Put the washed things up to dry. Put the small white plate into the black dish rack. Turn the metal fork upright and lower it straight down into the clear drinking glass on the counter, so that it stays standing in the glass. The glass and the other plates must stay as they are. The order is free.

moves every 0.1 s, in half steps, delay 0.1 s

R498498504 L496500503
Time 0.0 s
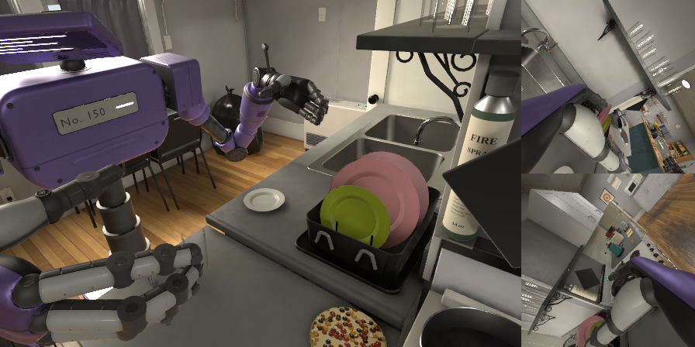C529 R456560336571503571568523431168t526482716i537682718m507683719r478684713l451681680e286626330 L518578518481503402403482518168t526519716i537318718m507317719r478316713l451319680e448674641

L498498504i499500500m500503500
Li496500500m500534497r500518502l500504502
Li493500499m501577474r501572489l503539511
Li492500499m503594433r503603448l510593492
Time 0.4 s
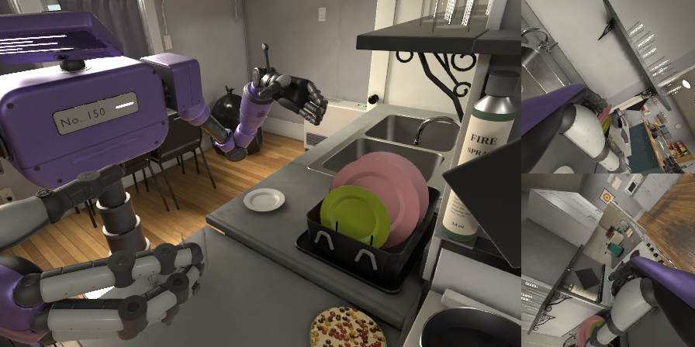C529 R456560337571503571568523431168t526482716i537682718m507683719r478684713l451681680e286626330 L518578518481503402403481518164t526518716i534318718m507339718r478327714l451323682e448674641

Li494500499m503568425r504587407l513606444
Lm503528447r504540419l509567421
Ll502519438
Lm501502489l500499476
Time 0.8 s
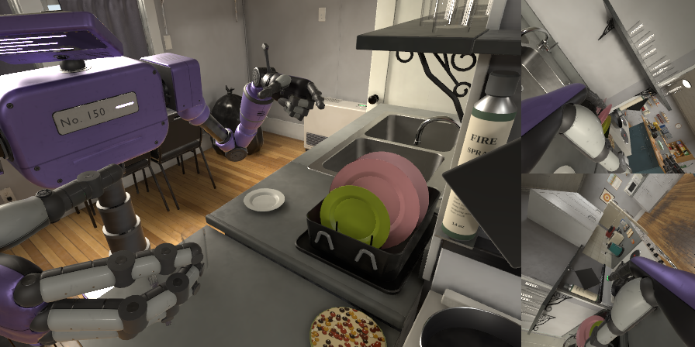C529 R456560337571503571568523431168t526482716i537682718m507683719r478684713l451681680e286626330 L518578518481503402403481518122t526519716i527318717m510424639r482430622l463435622e448673641

Lm500500492r500500497l500497492
L497500501500502496500l501498495
L496502500500504491500l501500497
L493508496502506483500l501500498
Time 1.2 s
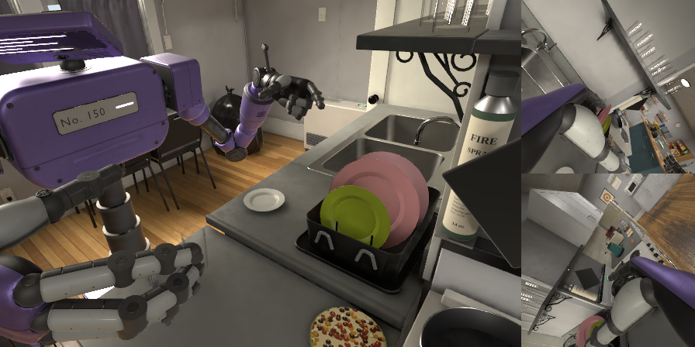C529 R456560337571503571568523431168t526482716i537682718m507683719r478684713l451681680e286626330 L518578518480504402403484519122t526519716i527318717m511424630r482430616l462431606e448674641

L489514495502510474500
L487522491505514464500
L486528488505518455500
L483530485506520452500
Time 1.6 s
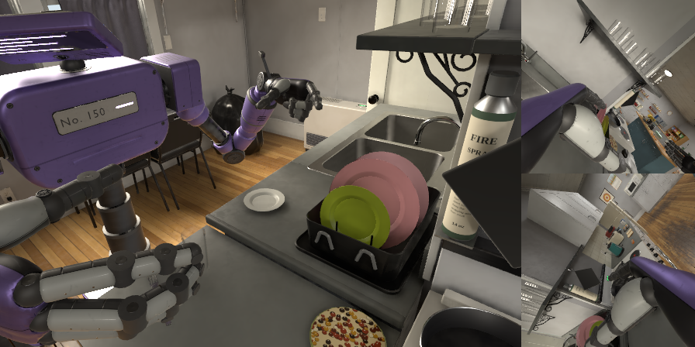C529 R456560337571503571568523431168t526482716i537682718m507683719r478684713l451681680e286626330 L515583515473513405404505528122t526519716i527318717m511424630r483430616l463431605e445676639

L482530487506520452500
L480528486506518452500e514510467
L480528486505518451500e521510463
L479530485506520452500e527504469
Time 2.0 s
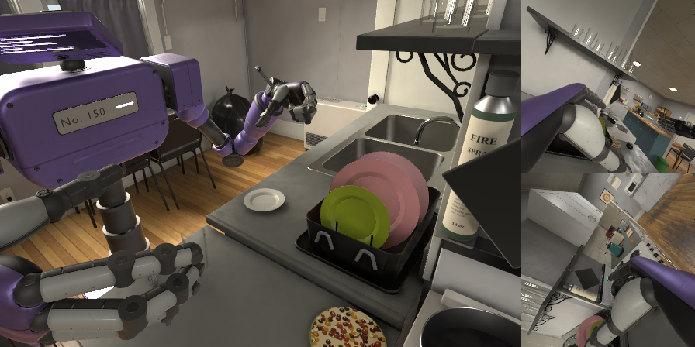C529 R456560337571503571568523430168t526482716i537682718m507683719r478684713l451681680e286626330 L511590512466529411419539544122t526519716i527318717m511424630r483430616l463431605e445679635

L479530485506520452500
L477528484506520452500
L477528484507520450500
L477528484509520451500
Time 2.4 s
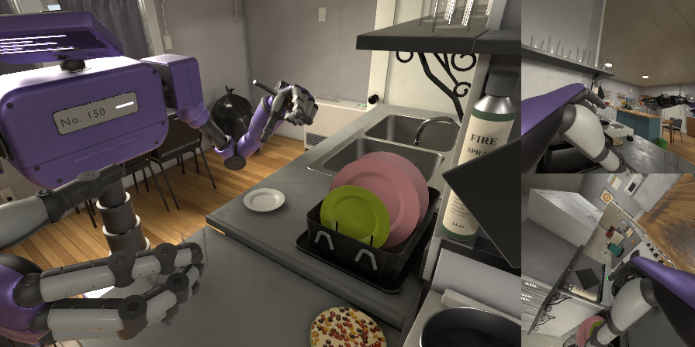C529 R456560337571503571568523430168t526482716i537682718m507683719r478684713l451681680e286626330 L507599509467546418447563557122t526519716i527318717m511424630r483430616l463431605e448680629

L477528484509520451500
L474530485509520451500
L474530485508520453500
L474530485506520452500
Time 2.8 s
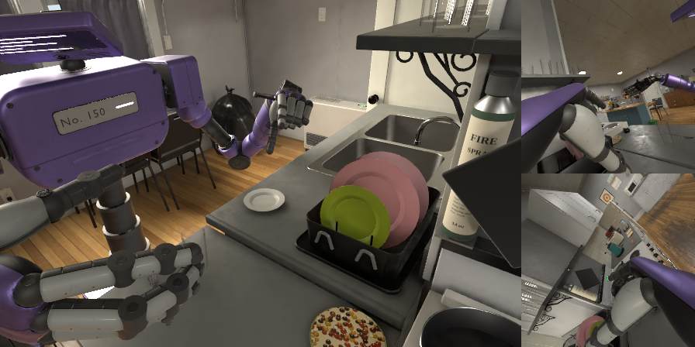C529 R456560337571503570568523430168t526482716i537682718m507683719r478684713l451681680e286626330 L503607505476562425484573566122t526519716i527318717m511424630r483430616l463431605e454678626

L474532485507520450500
L471534486509520451500
L471536486509522451500
L473540487509522451500e530488484
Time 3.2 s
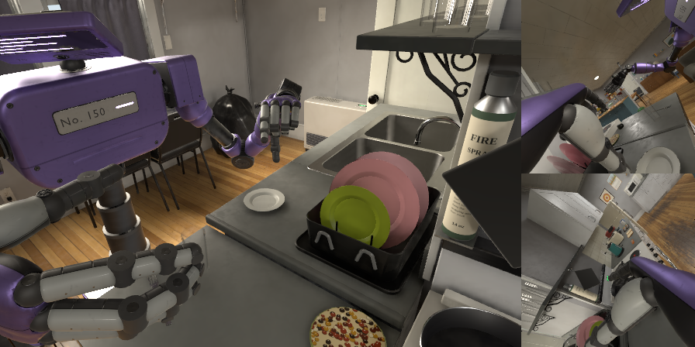C529 R456560336571503570568523430168t526482716i537682718m507683719r478684713l451681680e286626330 L498615501492573432522568570122t526519716i527318717m511424630r483430616l463431605e460676625

L473544487509520451500
L471546486508520453500
L470548487508522453500
L472554488507522450500
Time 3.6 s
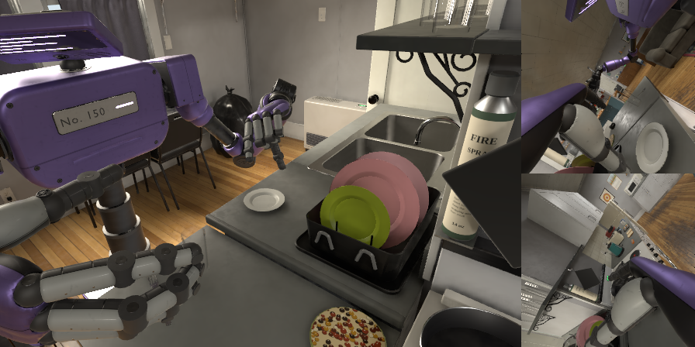C529 R456560336571503571568523431168t526482716i537682718m507683719r478684713l451681680e286626330 L494626498510576436556549567122t526519716i527318717m511424630r483430616l463431605e462674624

L472560488507522450500
L472564488508522453500
L474566489507520454500e490508502
L479562494506518461500e483510503
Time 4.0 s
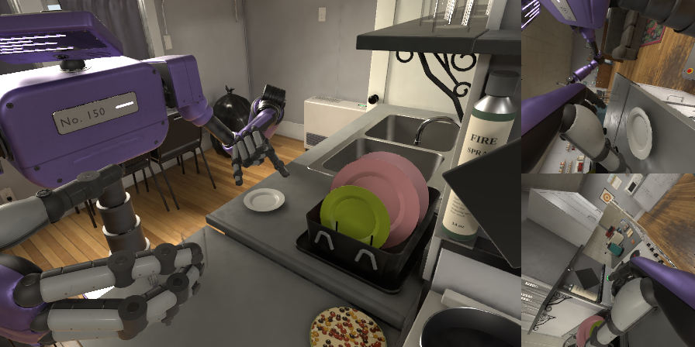C529 R456560336571503571568523431168t526482716i537682718m507683719r478684713l451681680e286626330 L490639495530572437580518558122t526519716i527318717m511424630r483430616l463431605e461674627

L482550496504514470500
L487530498504508484500
L493514501502504496500
hold
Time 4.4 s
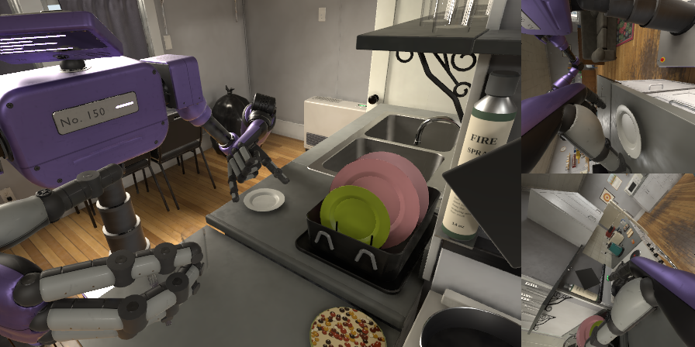C529 R456560337571503571568523431168t526482716i537682718m507683719r478684713l451681680e286626330 L487648493539566436586499551122t526519716i527318717m511424630r483430616l463431605e455676630

hold
hold
hold
hold
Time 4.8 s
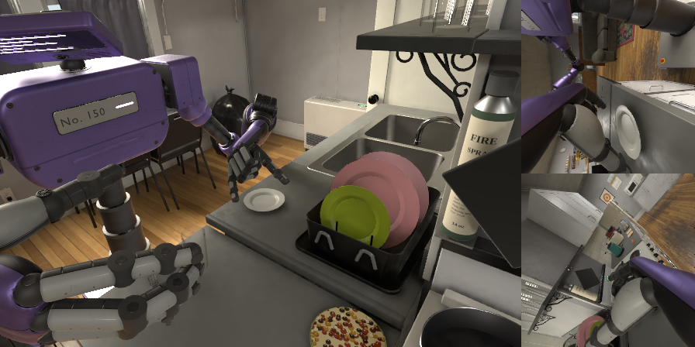C529 R456560337571503571568523431168t526482716i537682718m507683719r478684713l451681680e286626330 L487648493538567436586500551122t526519716i527318717m511424630r483430616l463431605e455676630

L498498504
hold
L498498504
hold
hold
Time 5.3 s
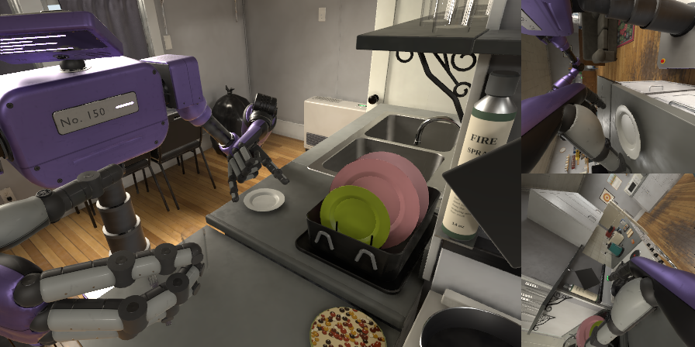C529 R456560336571503571568523431168t526482716i537682718m507683719r478684713l451681680e286626330 L487648494538567436586500551122t526519716i527318717m511424630r483430616l463431605e455676630

hold
hold
hold
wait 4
L504510511
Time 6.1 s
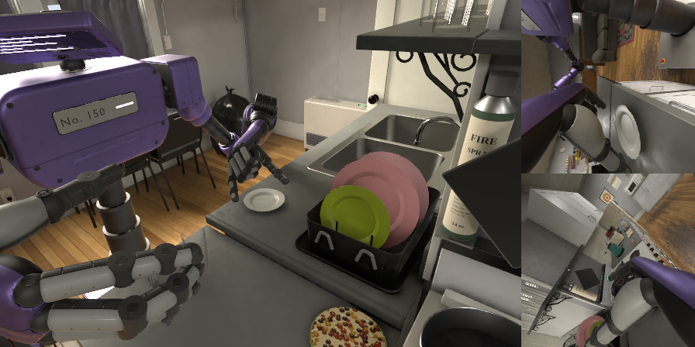C529 R456560336571503571568523431168t526482716i537682718m507683719r478684713l451681680e286626330 L487648494537567436586500551122t526519716i527318717m511424630r483430616l463431605e455676630

L508524520
L507532517
L502534510
L499532502e487512491
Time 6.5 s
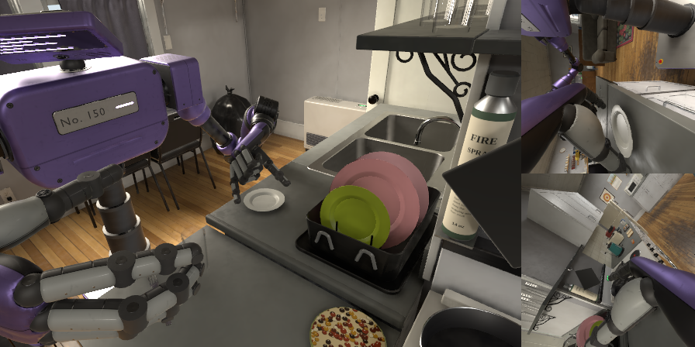C529 R456560337571503571568523431168t526482716i537682718m507683719r478684713l451681680e286626330 L489653496537567435586501550122t526519716i527318717m511424630r483430616l463431605e450677633

L499528502
L498516504
hold
hold
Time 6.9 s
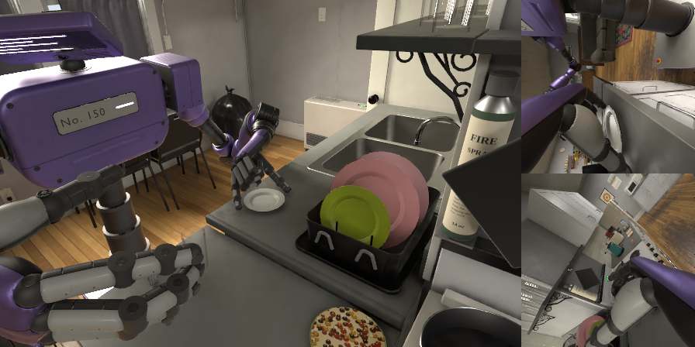C529 R456560336571503571568523431168t526482716i537682718m507683719r478684713l451681680e286627330 L489659496537567435586500550122t526519716i527318717m511424630r483430616l463431605e444679634

hold
hold
hold
hold
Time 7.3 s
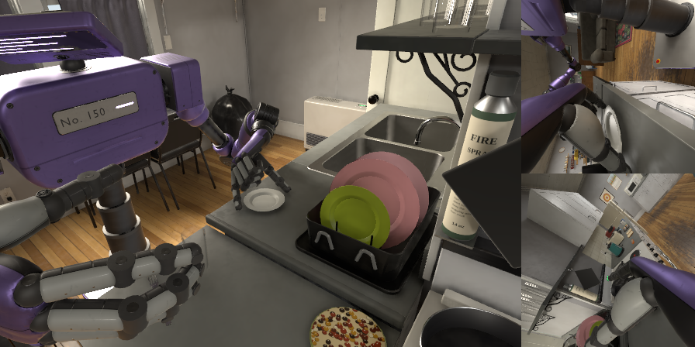C529 R456560337571503571568523431168t526482716i537682718m507683719r478684713l451681680e286626330 L489659496538567436586500551122t526519716i527318717m511424630r483430616l463431605e445679634

hold
hold
hold
hold
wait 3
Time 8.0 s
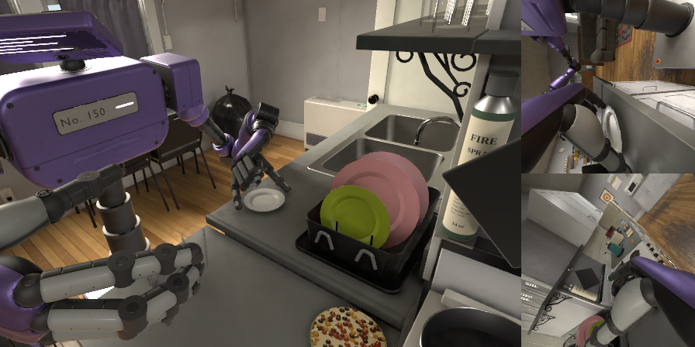C529 R456560336571503571568523431168t526482716i537682718m507683719r478684713l451681680e286626330 L489659496537567436586500551122t526519716i527318717m511424630r483430616l463431605e445679634

hold
hold
hold
hold
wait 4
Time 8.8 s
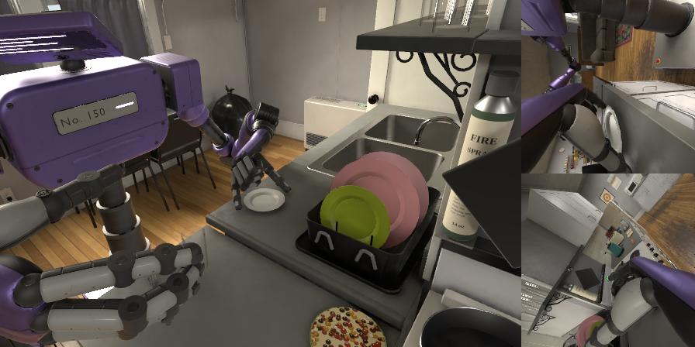C529 R456560337571503571568523431168t526482716i537682718m507683719r478684713l451681680e286626330 L489659496537567436586500551122t526519716i527318717m511424630r483430616l463431605e445679634

hold
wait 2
Lt500498501i499508502
Lt500490501i500519502
Lt500487502i500518502
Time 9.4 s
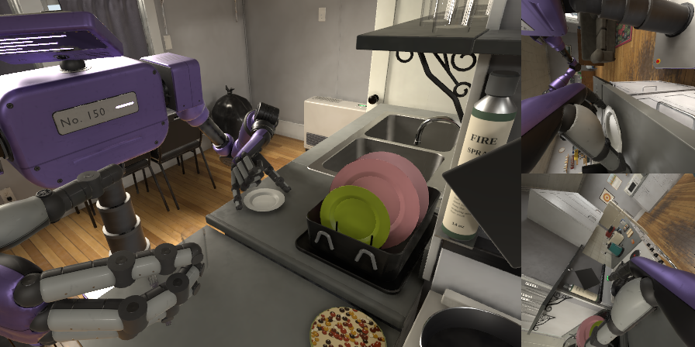C529 R456560336571503571568523431168t526482716i537682718m507683719r478684713l451681680e286626330 L489659496537567436586500551119t526518716i526323718m511424630r483430616l463431605e445679634

Lt500487501i500506500
Lt500497501i499500500
Lt500501502i500507501m500500498r500499498l500500498
Lt500497502i500517502m500501494r500500495l501500495
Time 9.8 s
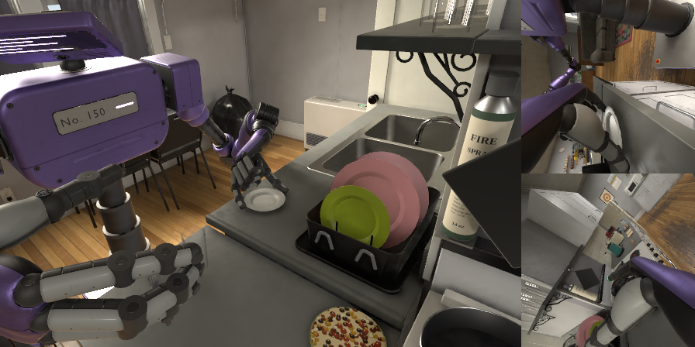C529 R456560337571503571568523431168t526482716i537682718m507683719r478684713l451681680e286626330 L489659496538567436586500551102t527507719i526333719m511424630r483430616l463431605e445679634

Lt500490502i501520502r500500495l501499495
Lt500485503i501514501m500500494r500500495l502499496
Lm500500494r500499495l501499496
Lm501500494r500499495l501499496
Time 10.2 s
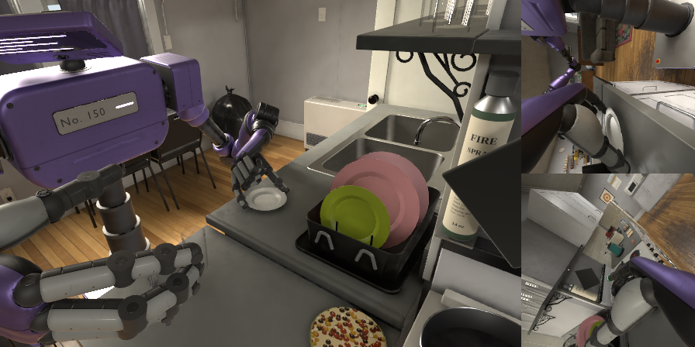C529 R456560337571503571568523431168t526482716i537682718m507683719r478684713l451681680e286626330 L489658497538567436586500551101t526509719i527341720m511424623r483430610l463430599e445679634

Lm501500495r500499495l500499496
Li500514501m500500495r500499495l500499496
Lm500500495r500499495l500499496
L499482502m500499495r499499495l500499496
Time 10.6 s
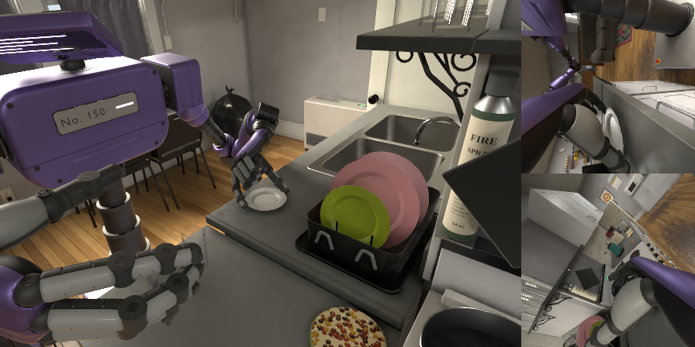C529 R456560336571503571568523431168t526482716i537682718m507683719r478684713l451681680e286626330 L489659496538567436586500551100t526509719i526341720m511424616r483429604l463429594e445679634

L501458503500498500500
L513440504500494504500m500498497r499498497l500499497e565482472
L527434509501488512500e572478469
L541442512500480518500e565478472
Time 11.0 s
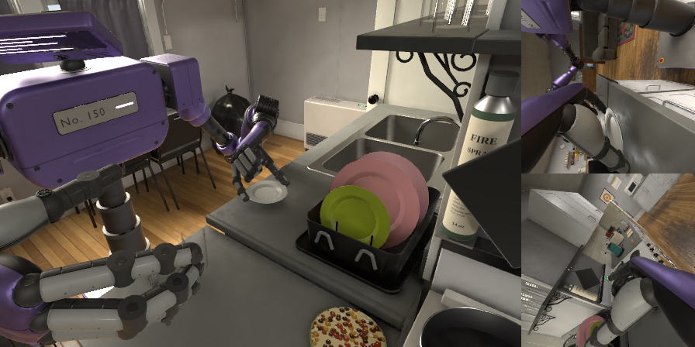C529 R456560336571503571568523430168t526482716i537682718m507683719r478684713l451681680e286626330 L491649497538568437584502554101t526509719i526341720m511422611r482428599l462427590e451677633

L553452515501474521500i501514501m500499499r500497499e555480476
L558458518501472521500e547482479
L561460517501470521500
L559464516499470520500
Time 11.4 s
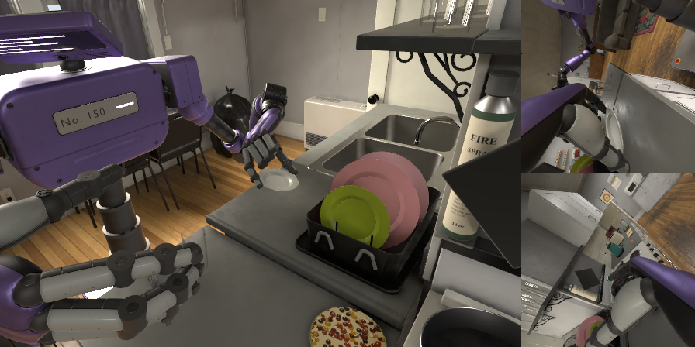C529 R456560336571503570568523430168t526482716i537682718m507683719r478684713l451681680e286627330 L502640501537576446572513569102t526509719i526341720m511421610r483425598l462427589e462672630

L558464518499470520500
L558464518499470520500
L560462519500470518500
L560462519502470519500e544474484
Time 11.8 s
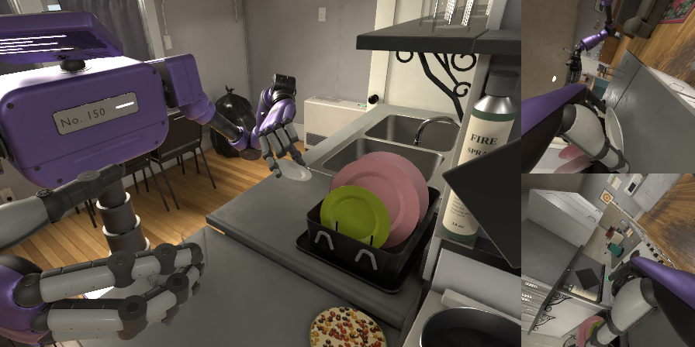C529 R456560337571503570568523430168t526482716i537682718m507683719r478684713l451681680e286627330 L515633504534583455551523582102t526509719i526341720m511421610r483425598l462427589e470667629

L560462519500470518500
L561464517500470518500
L560464519500470518500
L561462517500472518500
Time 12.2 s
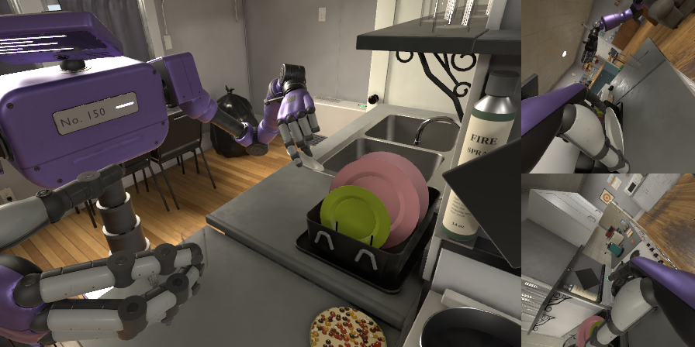C529 R456560337571503570568523430168t526482716i537682718m507683719r478684713l451681680e286626330 L528626508528589464528529592102t526509719i526341720m511421610r483425598l462427589e479660628

L561464517500470518500
L561466513502470519500e541466480
L561468508500470518500e541466476
L564470501500470518500e541464476
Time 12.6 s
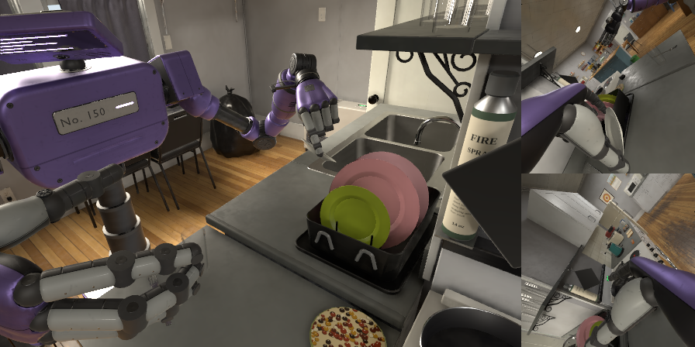C529 R456560337571503570568523430168t526482716i537682718m507683719r478684713l451681680e286626330 L541619512520594471503529596102t526509719i526341720m511421610r483425598l462427589e488651627

L565472495500470518500e543464472
L565474486500470518500
L564478479499470515500
L565480468499470515500
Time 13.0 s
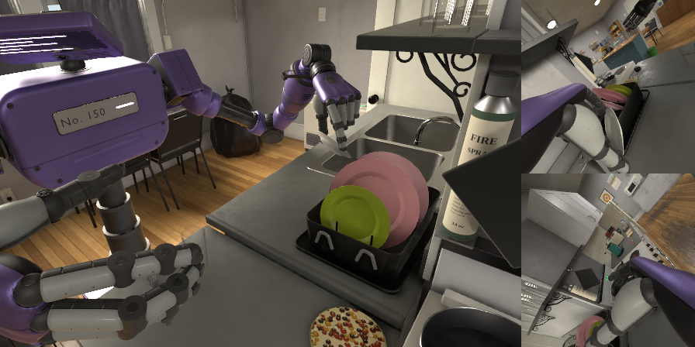C529 R456560337571503570568523430168t526482716i537682718m507683719r478684713l451681680e286626330 L555614510508597477477525594102t526509719i526341720m511421610r483425598l462427589e497642623

L568484458499470515500
R497498501 L571490444497468514500e537478422
L572494433497468514500e534484410
L571494426497470514500e531480406
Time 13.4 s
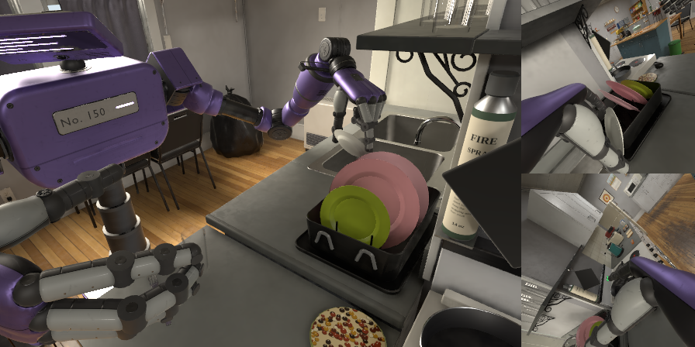C529 R456560336571504570568523430168t526482716i537682718m507683719r478684713l451681680e285626330 L569611500496598479453516587102t526509719i526341720m511421610r483425598l462427589e507632612

L569496425498470513500e530476405
L570496423499468511500t499488502
L569498425499468511500
L561496432498470508500
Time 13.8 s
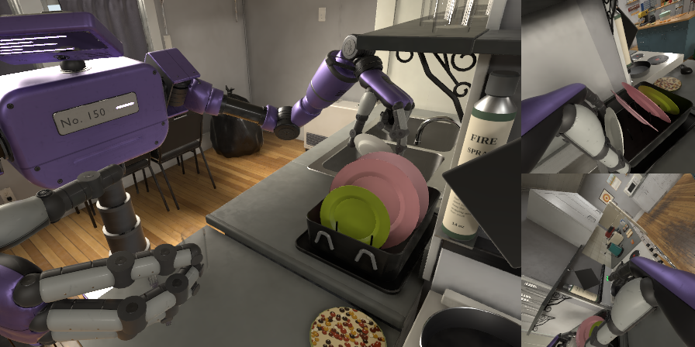C529 R456560336571504570568523430168t526482716i537682718m507683719r478684713l451681680e285627330 L585610483483597480434504575102t526509719i526341720m511421610r483425598l462427589e515624592

L548498444497476505500t500486503i501515501
L532498462496482500500
L518500478496488496500
L508500493497492492500
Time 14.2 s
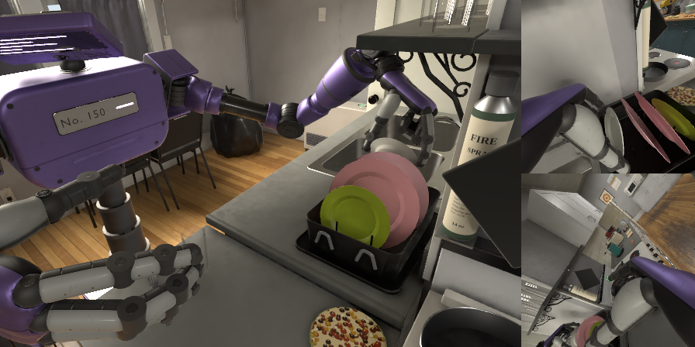C529 R456560336571503570568523430168t526482716i537682718m507683719r478684713l451681680e286627330 L594610473477595478425497566102t525509719i527341720m511421610r483425598l462427589e518615577

R496496503
L496500500498498495500
hold
L497500501
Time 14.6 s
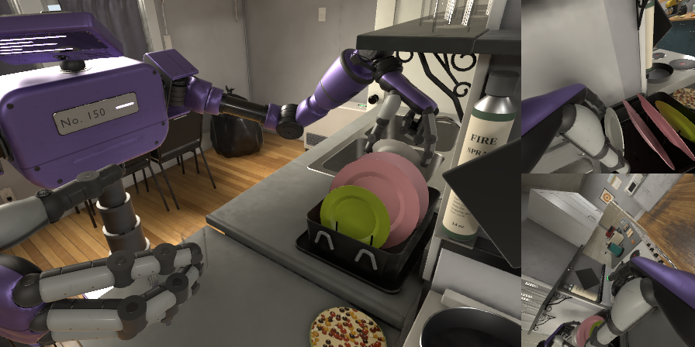C529 R456560336571503571568523431168t526482716i537682718m507683719r478684713l451681680e286627330 L595610472480595476423500564102t525509719i527341720m511421610r483425598l462427589e518617577

hold
hold
L497494501
hold
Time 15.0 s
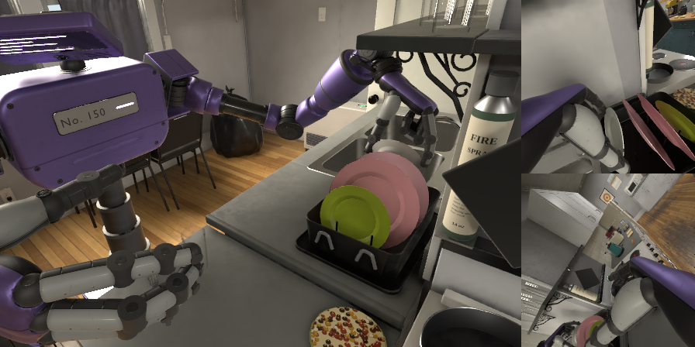C529 R456560336571503571568523431168t526482716i537682718m507683719r478684713l451681680e286627330 L595610472481595476423500564102t525509719i527341720m511421610r483425598l462427589e518617578

Lt501486503
hold
hold
L496516500501500498500
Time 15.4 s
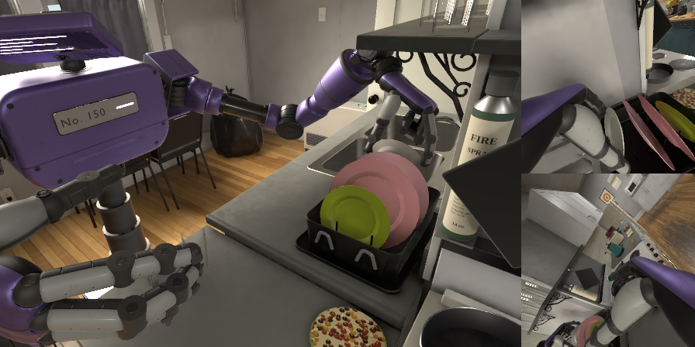C529 R456560337571503571568523431168t526482716i537682718m507683719r478684713l451681680e286627330 L595610472481595476423500564102t526509719i527341720m511421610r483425598l462427589e518617577

L494536499504500497500
L491558496506500496500
L492570494507500495500
L490576493508500493500
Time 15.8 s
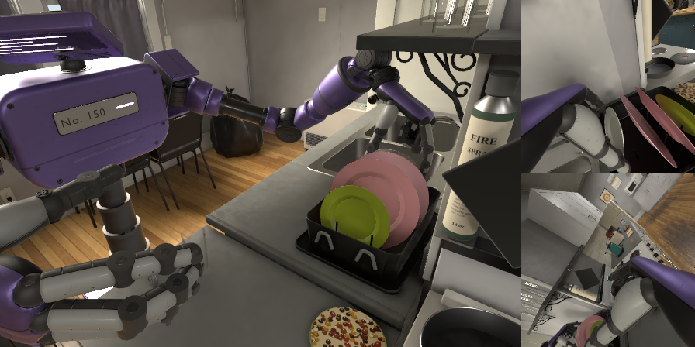C529 R456560337571503571568523431168t526482716i537682718m507683719r478684713l451681680e286627330 L594619471483596480423500563102t526509719i527341720m511421610r483425598l462427589e516621579

L489574495507500495500
L490560497507502495500
L492548498504502496500
L496536498504500497500
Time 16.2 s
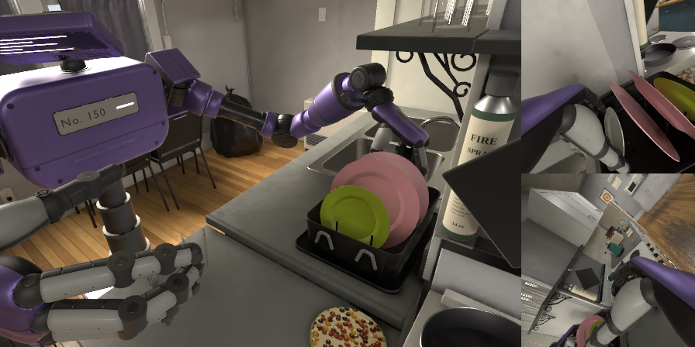C529 R456560336571503571568523431168t526482716i537682718m507683719r478684713l451681680e286627330 L593634470488598485423500564102t526509719i527341720m511421610r483425598l462427589e513629582

L496528500504500497500
L496524500
L496522500501500498500
L497512501501500498500
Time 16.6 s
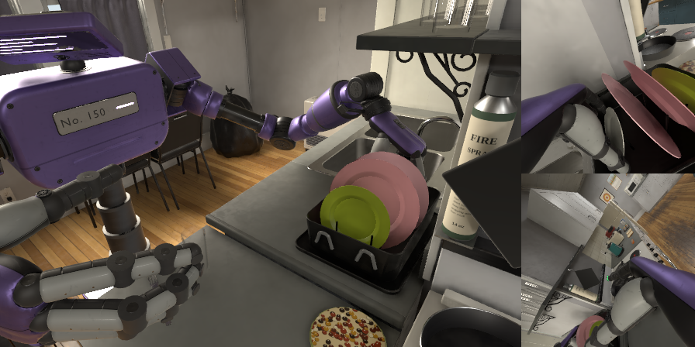C529 R456560336571503571568523431168t526482716i537682718m507683719r478684713l451681680e286627330 L592641469489599487423500564102t526509719i527341720m511421610r483425598l462427589e511632583

hold
hold
L499498502t500490502i500512501
Lt500497501i500504501
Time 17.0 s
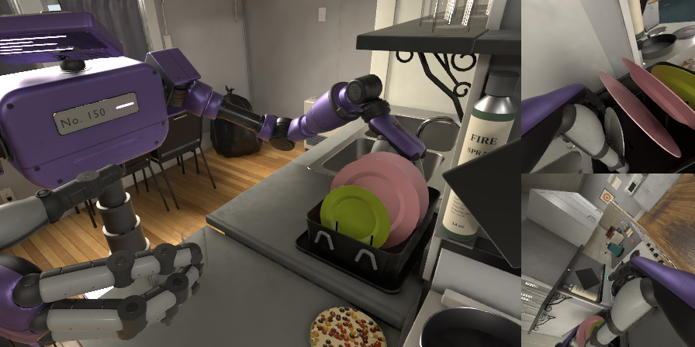C529 R456560336571503571568523431168t526482716i537682718m507683719r478684713l451681680e286627330 L592642469490599488423500564102t526509719i527341720m511421610r483425598l462427589e511633583

Lt500501500i500499500l500500501
Lt500502500i500498500l500500501
Lt500502499i500497500l501500500
Li500496500l501500500
